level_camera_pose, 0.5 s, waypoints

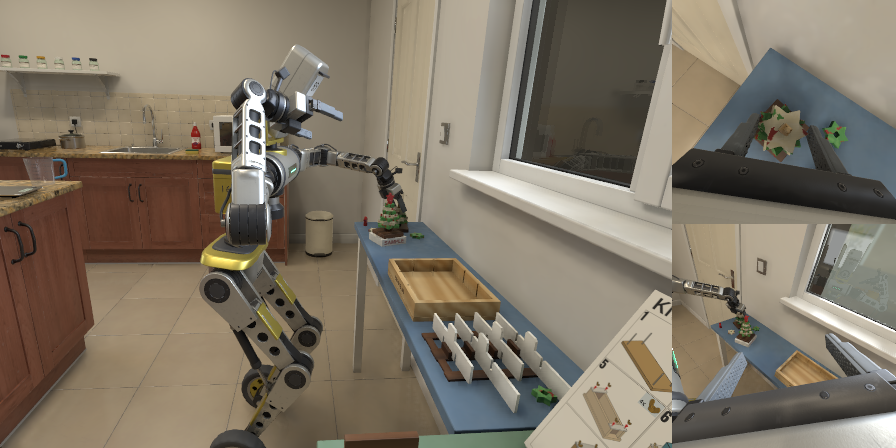R -34 41 1020, 75 29 59, 66 -42 -63, 110. L 280 397 1638, 47 85 23, 44 0 -90, 67. Base. Camera 1276, 1 28 96, 100 -3 0
R491510505575529559566458437110 L570599659547585523544500410067 B500500500

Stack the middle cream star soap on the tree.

R492510505 L570602659547585523544500410082
